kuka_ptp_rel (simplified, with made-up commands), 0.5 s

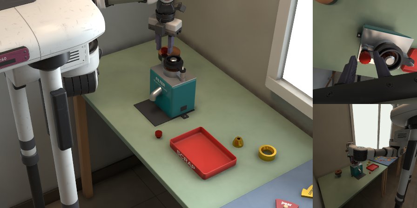R joints -78 94 84 104 85 94 128, 688 215 224, 0 0 -100, 43 -90 0, 36. Torso joints 666. Base. Camera -245 -1120 1212, 44 66 -61, 83 -55 2

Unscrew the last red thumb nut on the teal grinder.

PTP_REL {A1 0.06, A2 -0.42, A3 -0.33, A4 -0.04, A5 0.23, A6 0.43, A7 21.40}
GRIP(1.8)
